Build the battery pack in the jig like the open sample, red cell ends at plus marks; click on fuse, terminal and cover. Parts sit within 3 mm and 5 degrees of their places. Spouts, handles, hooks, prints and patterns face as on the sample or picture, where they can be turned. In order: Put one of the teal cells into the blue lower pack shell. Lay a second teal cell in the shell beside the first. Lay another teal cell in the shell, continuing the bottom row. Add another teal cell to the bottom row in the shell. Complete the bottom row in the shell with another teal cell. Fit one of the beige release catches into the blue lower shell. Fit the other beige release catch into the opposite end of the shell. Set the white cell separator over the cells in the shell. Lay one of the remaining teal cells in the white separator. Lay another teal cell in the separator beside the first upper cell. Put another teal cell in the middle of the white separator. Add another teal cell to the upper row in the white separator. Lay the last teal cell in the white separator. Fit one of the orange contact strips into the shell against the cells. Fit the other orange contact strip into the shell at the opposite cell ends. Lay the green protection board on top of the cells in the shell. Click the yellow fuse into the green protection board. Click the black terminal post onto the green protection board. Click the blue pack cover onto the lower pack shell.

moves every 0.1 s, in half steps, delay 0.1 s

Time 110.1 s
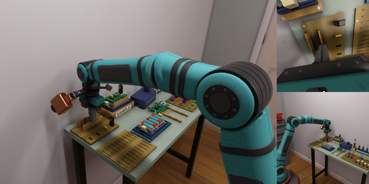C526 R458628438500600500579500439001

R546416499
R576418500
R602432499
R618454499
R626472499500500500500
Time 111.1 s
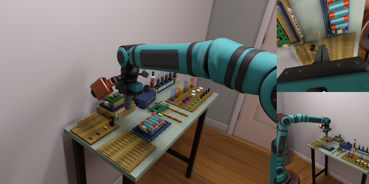C526 R502613438499600500579500439001

R629510497
R627514497
R619518497
R594524499
R566524499
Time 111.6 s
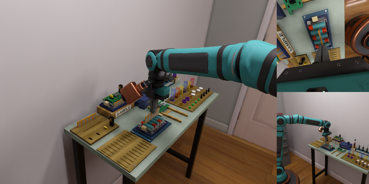C526 R528616438499600500579500439001

R536518499
hold
hold
hold
hold
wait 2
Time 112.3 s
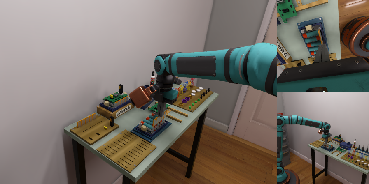C526 R533619438500600500579500439001

R498498496
hold
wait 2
R500500498500498498500
R500504500500498496500
R500508500
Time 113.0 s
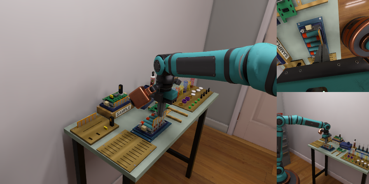C526 R533619438501600500580499439001

R500512498
R500520498
R500526496
R500532498
R500530498
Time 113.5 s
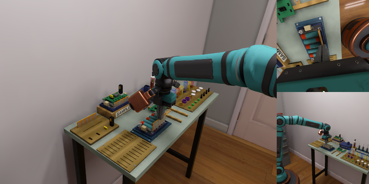C526 R533625438502600500580499439001

R500524498
R500516498
R500508498
hold
hold
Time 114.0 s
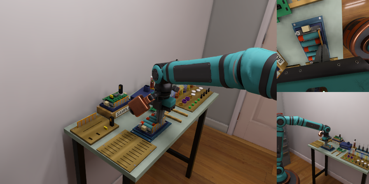C526 R533628438502600500580499439001

hold
R500500498500500500514
hold
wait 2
R500492498
R500482498
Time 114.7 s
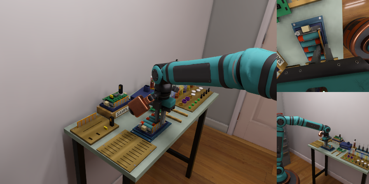C526 R533629438502600500580498439015

R500476498
R502476496
R504484494500500502500
R509492491
R511500489
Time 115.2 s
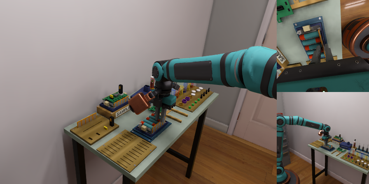C526 R533625438501600500580499440015

R511504489500500502500
R509510491
R504516494
R502522496
R500524498
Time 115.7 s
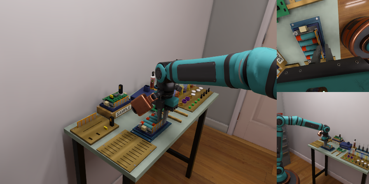C526 R535627436500600499580500440015

R500526498
R500528498
R500530498500500500500
hold
R500530498
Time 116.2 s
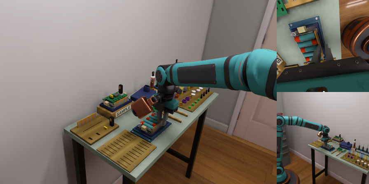C526 R535629436499600501580501439015

hold
hold
R500512498
R500488498
R494452498
R484420499
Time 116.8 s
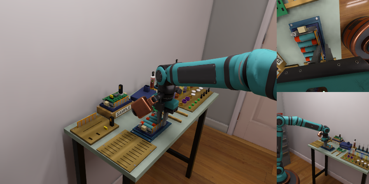C526 R534628437500600500580500440015

R450418500
R411448506
R379482509
R367500510500502500500
R367504508
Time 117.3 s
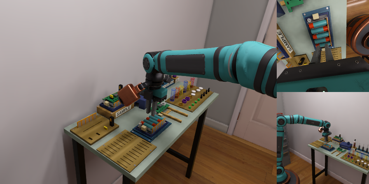C526 R516617438500600500579500439015

R369506509
R369510511
R369512511
R369514511
R369514511
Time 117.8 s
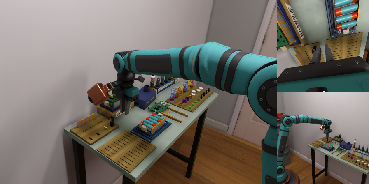C526 R488620441500600500579500439015

R369514511
R369516511
R373518509
R381520509
R403520507
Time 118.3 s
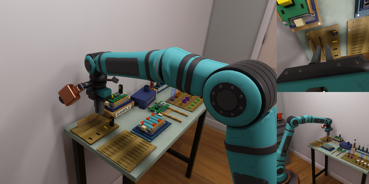C526 R460624443500600500579500439015

R427520505
R462514501
R484506501
hold
hold
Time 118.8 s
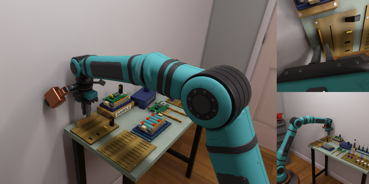C526 R450627444500600500579500439015

hold
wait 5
R504506498
R504514498
R502520498
R500518500
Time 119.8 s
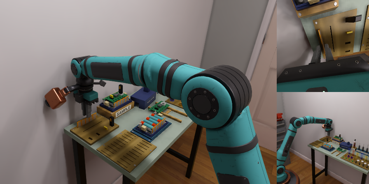C526 R450629444500600500579500439015

hold
hold
R502498498
hold
hold
R502498498500500500485
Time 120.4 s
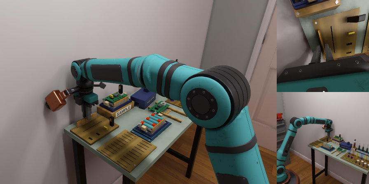C526 R450631444500600500579500439015

hold
hold
hold
R500494500
R502476500
R502454500
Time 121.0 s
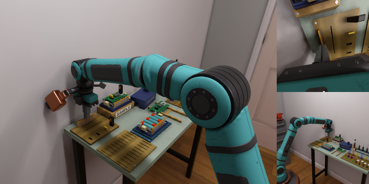C526 R450630444500600500579500439001

R510420499
R518394499
R538380501
R560384502
R590410507
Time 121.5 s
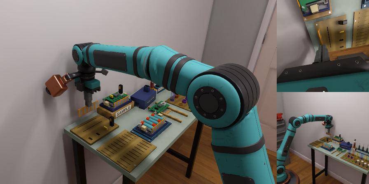C526 R456610444500600500579500439001

R612438508
R628474509
R634500508
R634520508
R632534508
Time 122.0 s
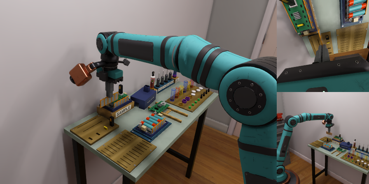C526 R482604446499600500579500439001

R630540507
R630542507
R626544507
R620544507
R596542505
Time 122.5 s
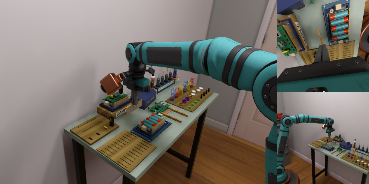C526 R509614449499600500579500439001

R570536503
R538522501
R518510499
hold
hold
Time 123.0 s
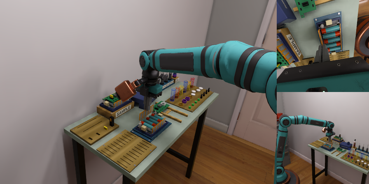C526 R519619449500600500579500439001

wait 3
R498496496
hold
R498496496
hold
hold
R500500498
R500504498500498500500
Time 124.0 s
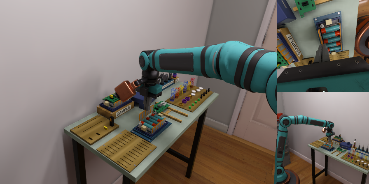C526 R518619449500600500579500439001

R500508498
R500512498
R500520498
R500526498
R500530498
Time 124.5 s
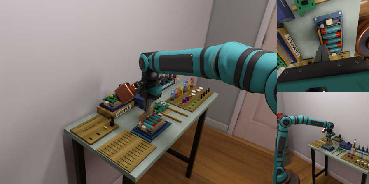C526 R518622449500600500580500439001

R500530498
R500524498
R500518498
hold
hold
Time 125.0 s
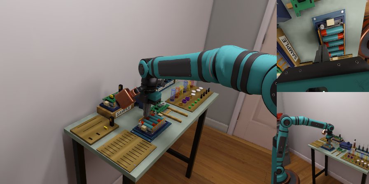C526 R518628449500600500580500439001

hold
R500500498502500500530
hold
hold
R500498498500500500500
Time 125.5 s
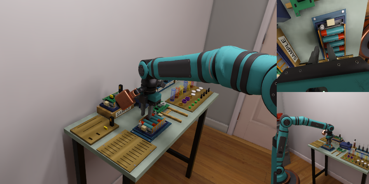C526 R518629449500600500580500439031

R500496498
R500488498
R500478498
R500476498
R496480500
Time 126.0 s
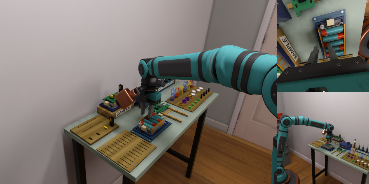C526 R518626449500600500580500439031

R487488507
R481496513
R479502515
R485506511
R492512505
